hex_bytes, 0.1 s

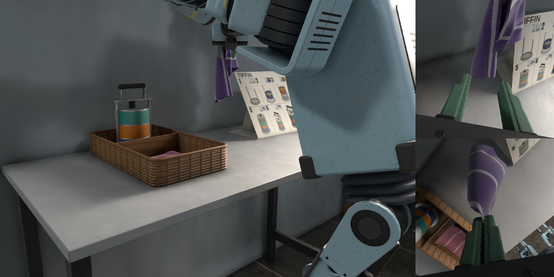R 61 -147 1276, 2 100 1, 99 -2 12, 2. L 62 -30 1156, -7 58 81, 100 1 8, 36. Base. Camera 304, 0 22 98, 100 0 0

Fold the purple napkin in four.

800800800800800800F62800800800800800800AD47FE7FD7FA
